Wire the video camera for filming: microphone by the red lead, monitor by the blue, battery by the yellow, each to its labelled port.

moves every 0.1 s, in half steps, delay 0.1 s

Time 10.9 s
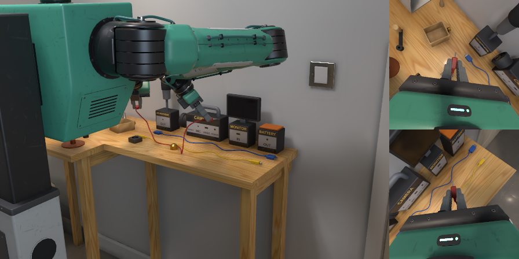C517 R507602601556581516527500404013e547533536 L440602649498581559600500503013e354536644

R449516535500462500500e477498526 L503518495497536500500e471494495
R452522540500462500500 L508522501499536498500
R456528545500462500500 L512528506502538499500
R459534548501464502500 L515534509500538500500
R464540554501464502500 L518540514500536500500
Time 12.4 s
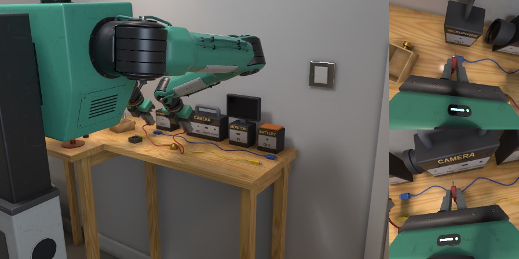C517 R490622634534581548581500442013e534540549 L452622661534581548581500442013e346541642

hold
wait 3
R502498496 L502498496
hold
hold
hold
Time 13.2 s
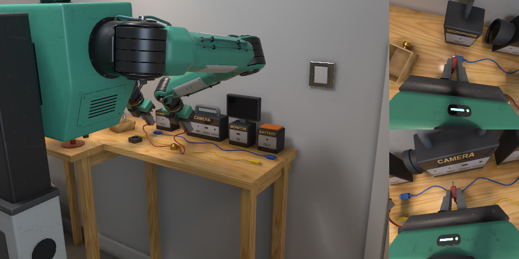C517 R490622634534581548581500442013e534540548 L452622660534581548581500442013e347541642

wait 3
R505498506 L509496505
R511498517 L518496514
R517500528 L527496522
R523500533 L531496529e533496507
R519498528 L527494525e531494507
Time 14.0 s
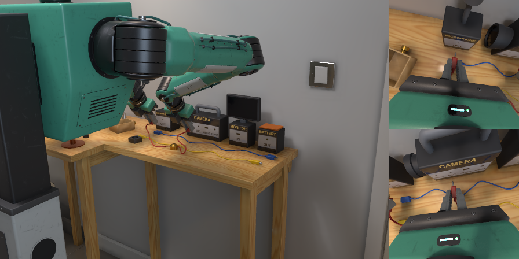C517 R492622637534581547581500442013e533540549 L455622663534581547581500442013e349541643

R514496517502500499500 L516494518
R510496513 L510496510
R509496511 L509496511
R506498508
L505496506
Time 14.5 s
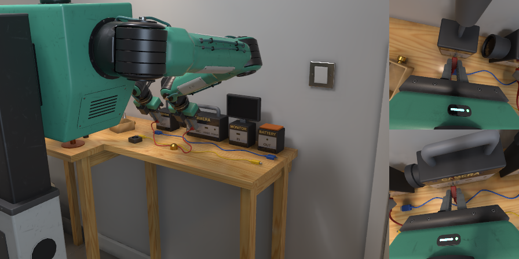C517 R495622642534581547581500442013e531541550 L459621668534582547581500442013e354540644

hold
hold
R506498508 L507496509
R511498514 L512496516
R515498519e494496505 L516496520
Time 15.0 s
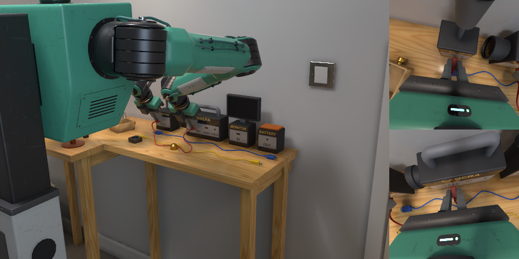C517 R496622643534581547581500442013e531541550 L460621669534582547581500442013e355540644

R519500524 L520496525
R519500524
R514500517 L516498520
R505500506 L506498508
R500500497 L502498499
